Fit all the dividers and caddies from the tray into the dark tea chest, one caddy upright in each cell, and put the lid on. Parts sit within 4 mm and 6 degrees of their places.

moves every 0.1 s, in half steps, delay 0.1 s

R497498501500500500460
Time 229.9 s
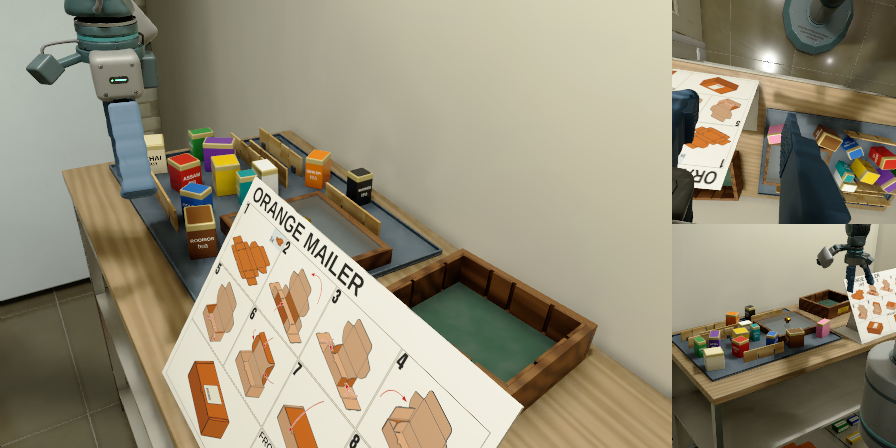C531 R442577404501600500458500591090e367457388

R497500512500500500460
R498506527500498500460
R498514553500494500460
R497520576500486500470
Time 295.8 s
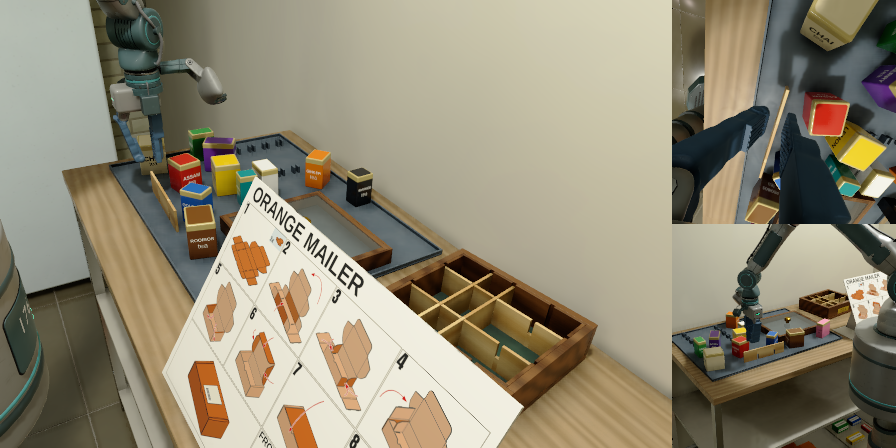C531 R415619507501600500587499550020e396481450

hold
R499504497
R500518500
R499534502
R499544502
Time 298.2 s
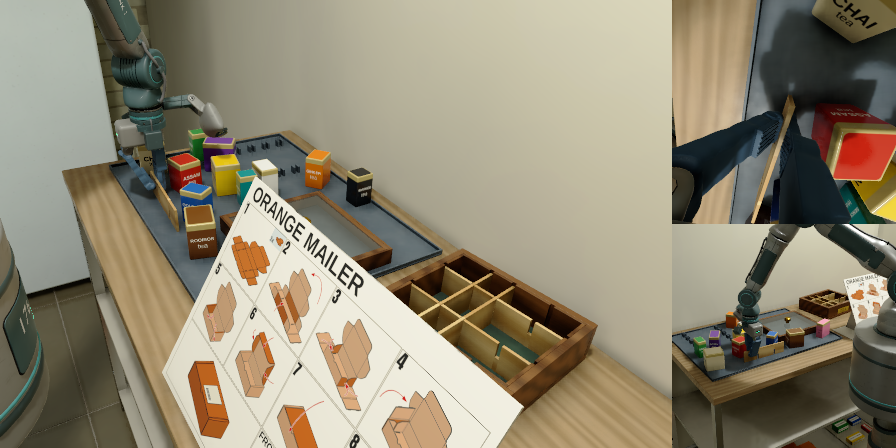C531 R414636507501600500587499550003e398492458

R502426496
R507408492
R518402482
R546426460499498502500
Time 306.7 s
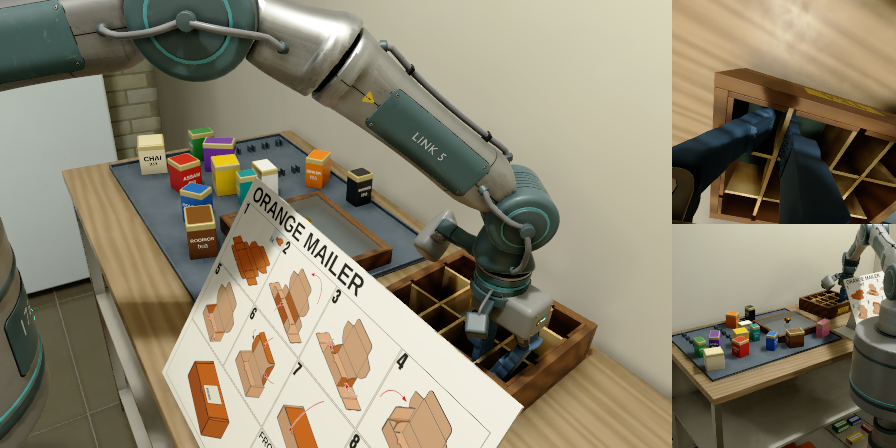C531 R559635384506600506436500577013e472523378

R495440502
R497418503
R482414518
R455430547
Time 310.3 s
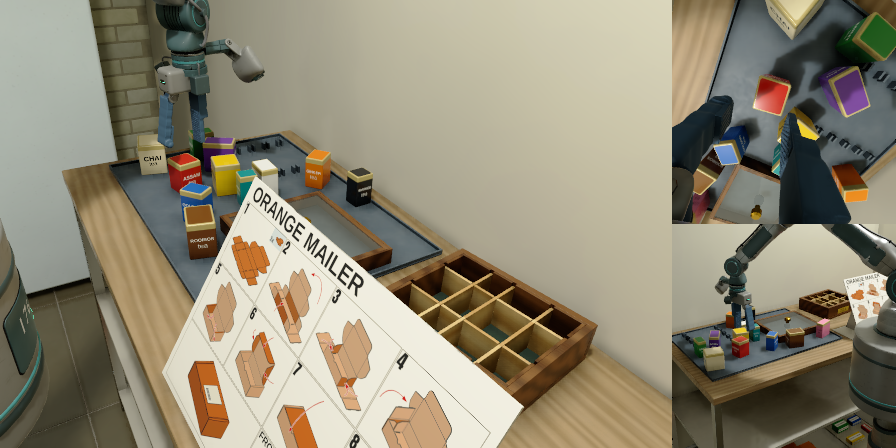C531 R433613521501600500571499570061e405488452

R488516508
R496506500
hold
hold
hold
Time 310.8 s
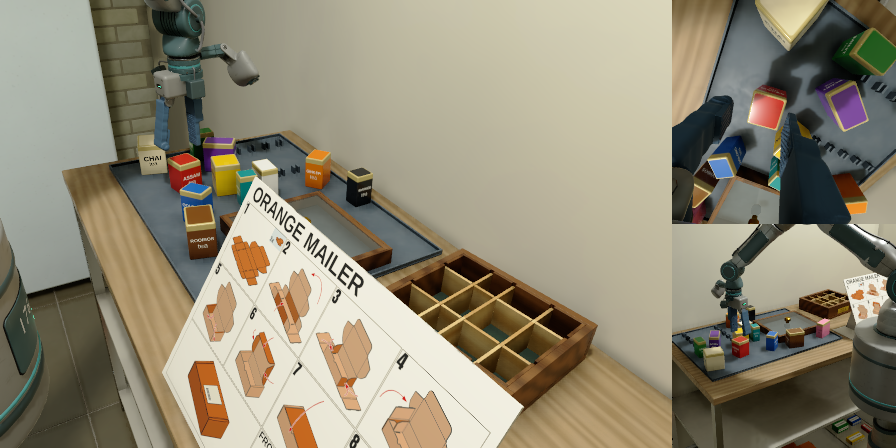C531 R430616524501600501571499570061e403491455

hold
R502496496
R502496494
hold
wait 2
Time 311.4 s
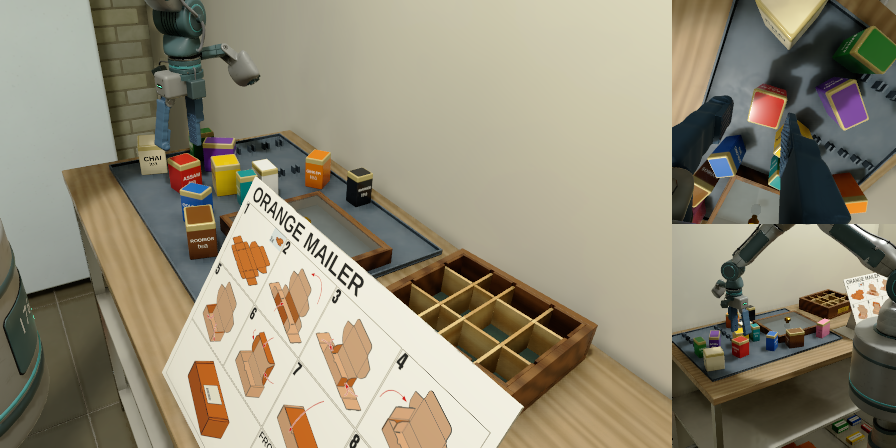C531 R431616523501600501571499570061e404491455

R499512497
R499528497
R499540497
R499538497
R498532495
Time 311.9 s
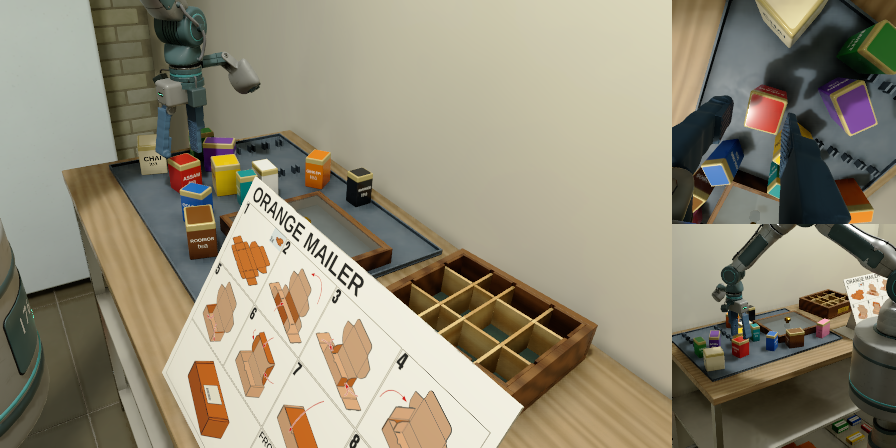C531 R431622523501600500571499570061e405495457

R496524494
R496512494
hold
hold
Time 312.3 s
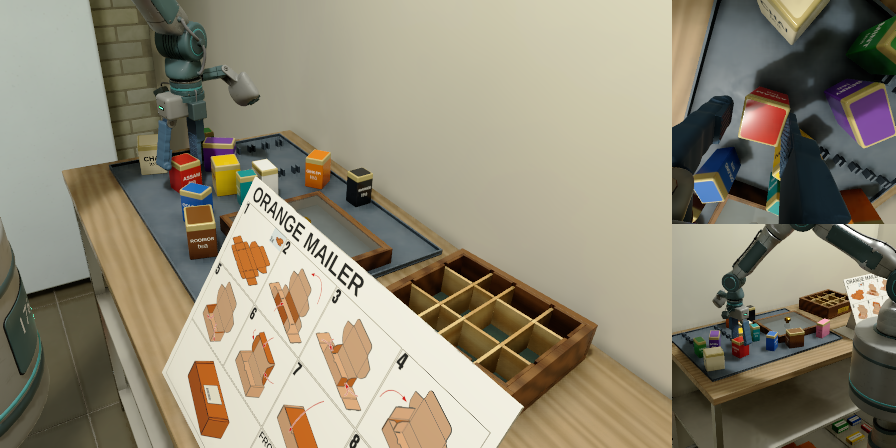C531 R430627523501600501571499570061e405497458

R499498497500500500460
R499498497500500500460
R499496497500500500460
R499496497500500500490
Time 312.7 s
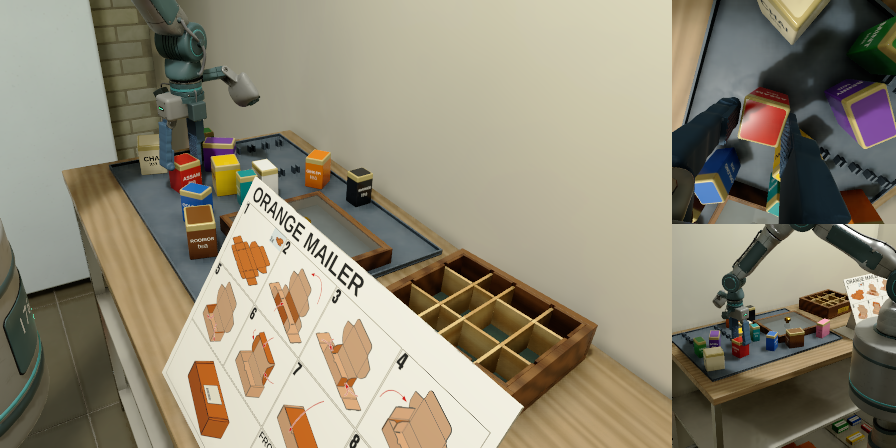C531 R430627523501600500571499570049e405497458

R501496498500500500490
R501496498500500500490
hold
R499496497
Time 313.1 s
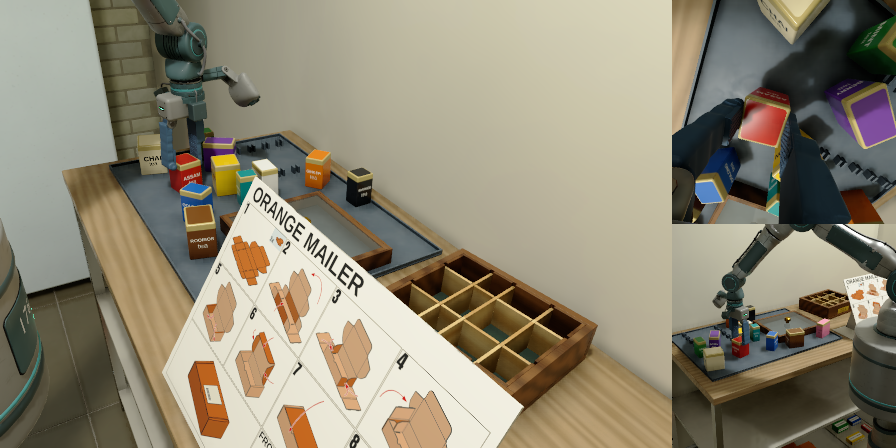C531 R430627523501600500571499570049e405497458

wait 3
R499480497
R499462497
R499442497
R500428496
R506410491
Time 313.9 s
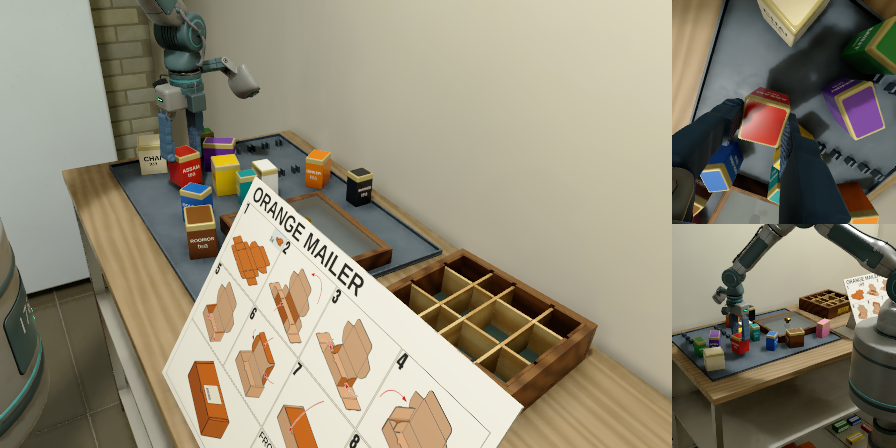C531 R430621523501600501571499570049e404493456

R516402483
R539426457500498500500
R562458432500492500500
R576484419499484502500
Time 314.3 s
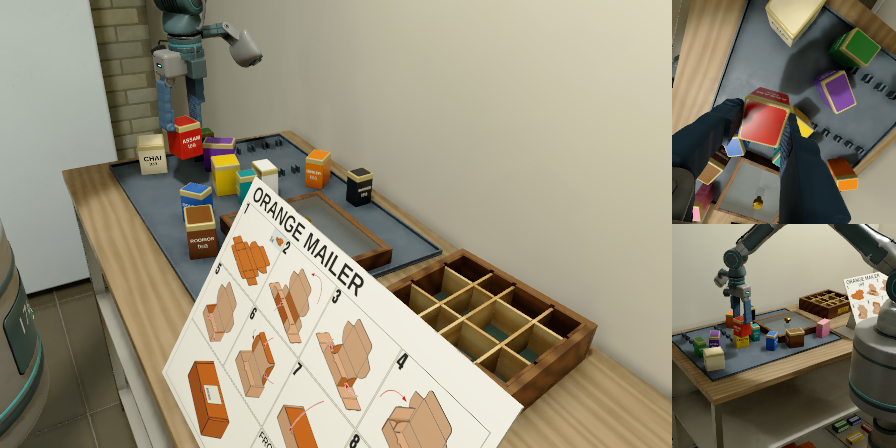C531 R434603519501600501571499570049e404483448

R579492418498478499500
R577498417498470499500
R575500416498462499500
R577500417500458500500
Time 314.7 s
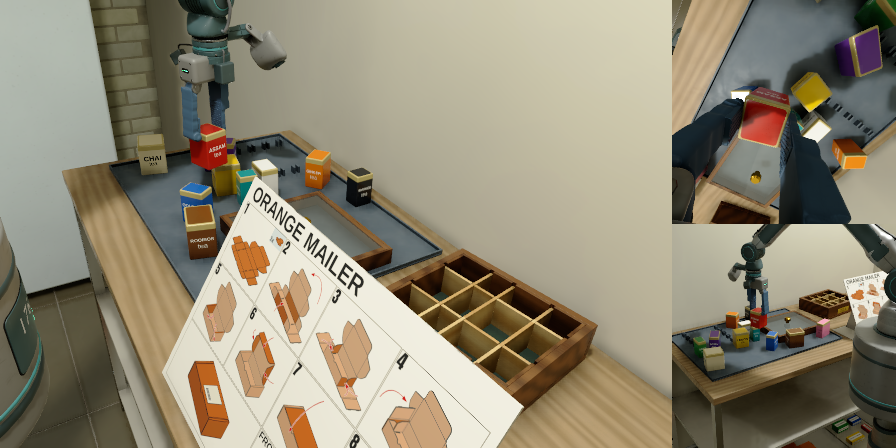C531 R452602500500600500556499583049e414477437

R577500417500458500500
R577498417500458500500
R577498417498458499500
R579498418499456497500
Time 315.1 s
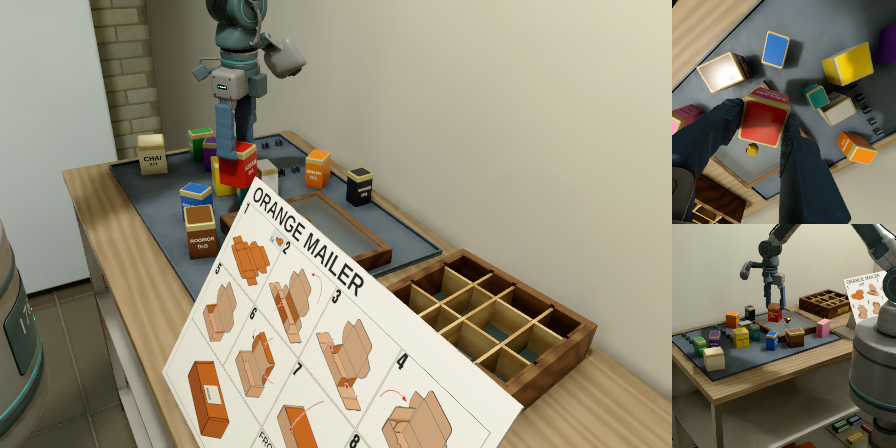C531 R466603485500600501532499595049e420475431

R577500417498456499500
R577500417500456500500
R577500417500458500500
R577498417500458500500
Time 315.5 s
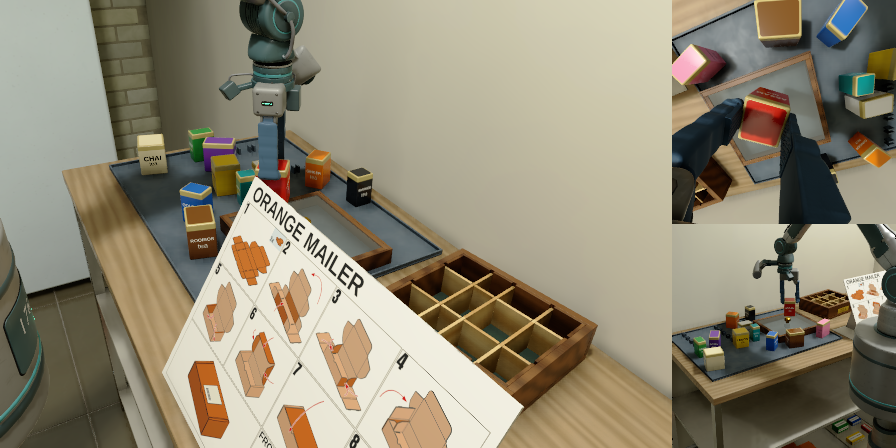C531 R482603468500600501501499600049e428475422

R577498417498458499500
R577500417498456499500
R577500417498456499500
R577500417500458500500
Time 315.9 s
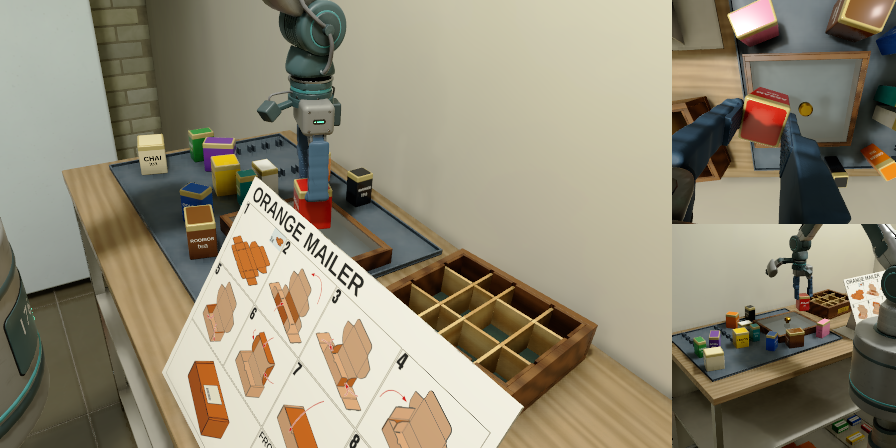C531 R498604451500600501471500596049e437477414

R577498417500460500500
R577500417499464497500
R576500419499470497500
R573502422498478499500
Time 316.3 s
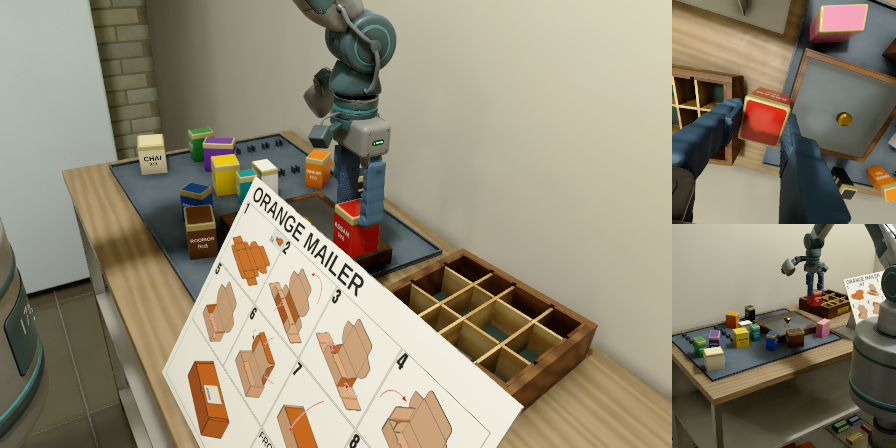C531 R516604431501600501442500582049e447482403

R569504426498486499500
R558508437
R546512450
R528518468
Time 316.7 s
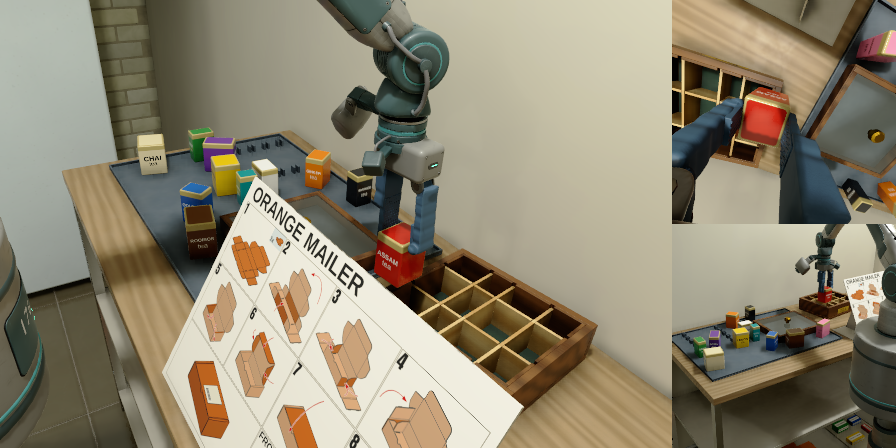C531 R528605418500600500435500576049e453487398

R515518484
R504510495
hold
hold
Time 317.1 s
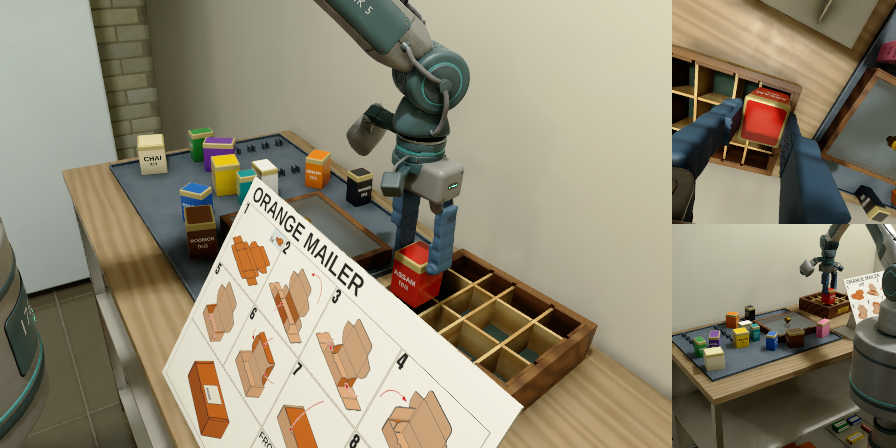C531 R533609414501600500436500576049e456491396

hold
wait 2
R495496502
R494496504
hold
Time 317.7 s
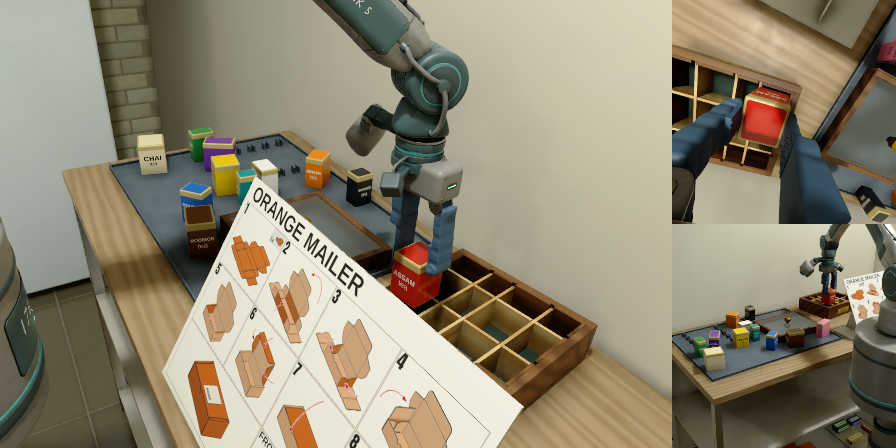C531 R533609414501600500436501577049e456491396

R497498501
hold
hold
R497500501
R497506501
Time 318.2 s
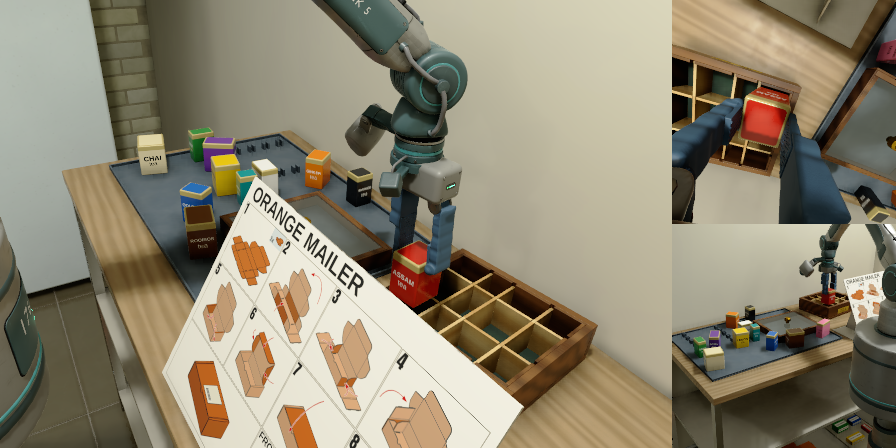C531 R532609414501600500436501577049e456491396

R497516501
R497524501
R497530501
R498534499
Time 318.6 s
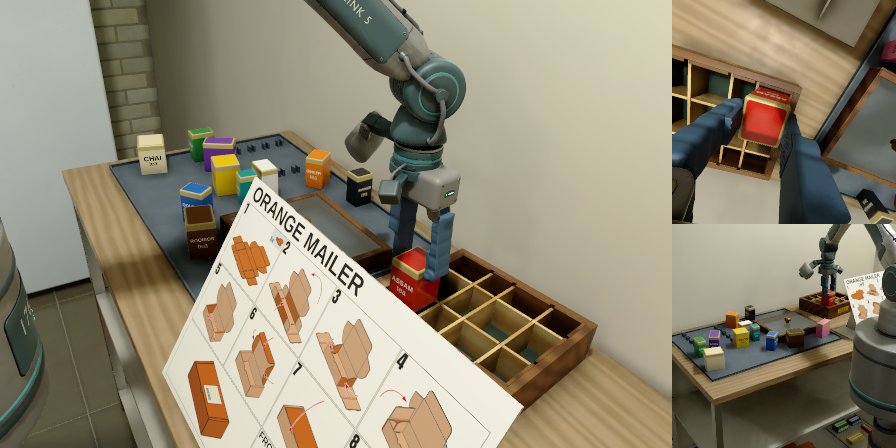C531 R532613414501600500436500577049e457493396

R498540499
R498544499
R497536501
R496524500
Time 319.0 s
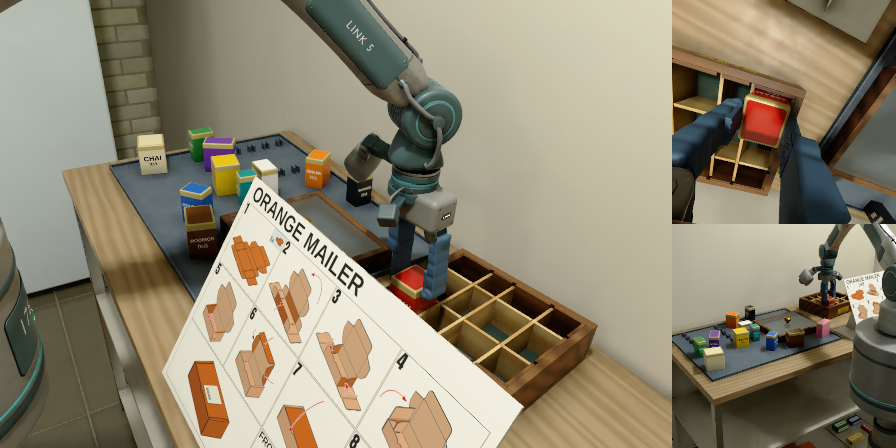C531 R533622414501600500436500577049e460498397

R496508500
hold
hold
R498500499500500500510
R498500499500500500506
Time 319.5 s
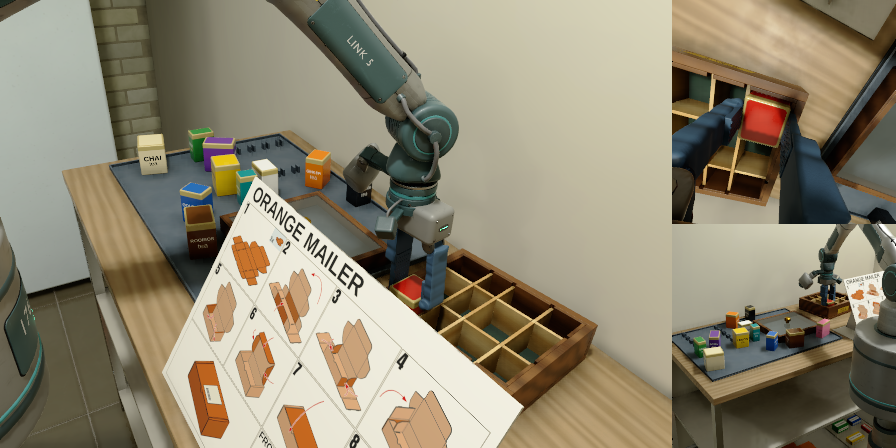C531 R533625414501600500436501577049e461500397

hold
hold
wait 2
R497490501
R497472503
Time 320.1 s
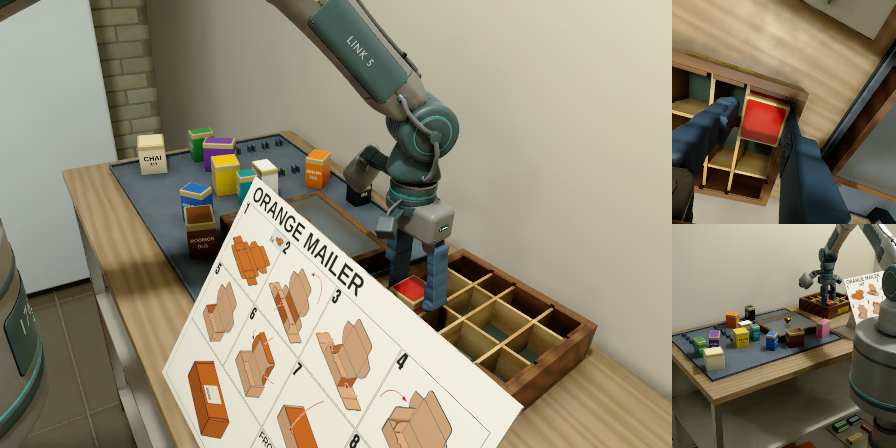C531 R533625414501600500436500577055e461500397

R485454511
R465442523
R439448538500496500494
R420466554500492500500
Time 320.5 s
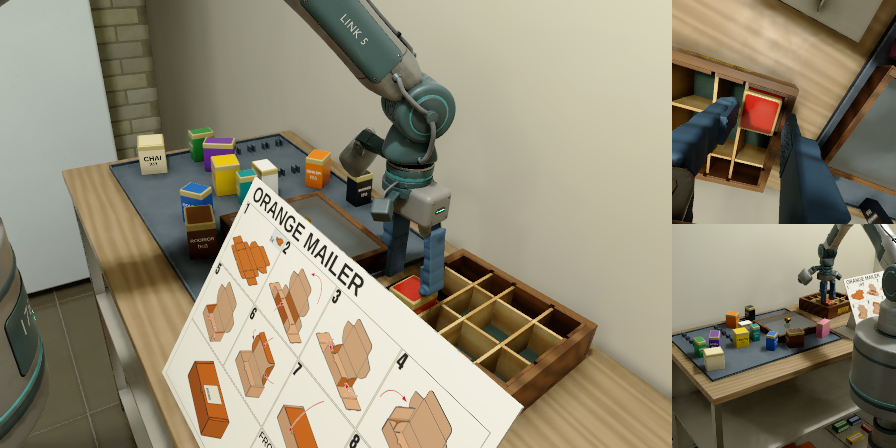C531 R530618416501600500436500577055e457493398

R408484562500478500500
R405492563500460500500
R411494559499446502500
R418494553501436503500
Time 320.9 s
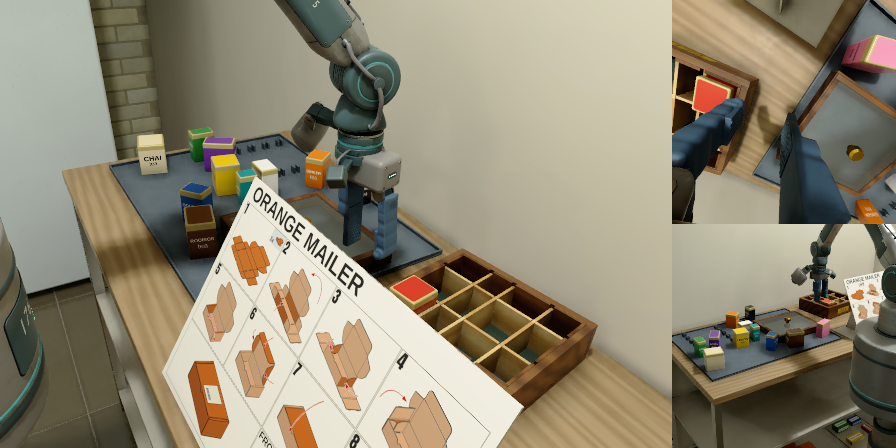C531 R512613428502600500424501565049e447483404

R423496551501432503500
R424496549502432501500
R424494549500434500500
R424494549500434500500
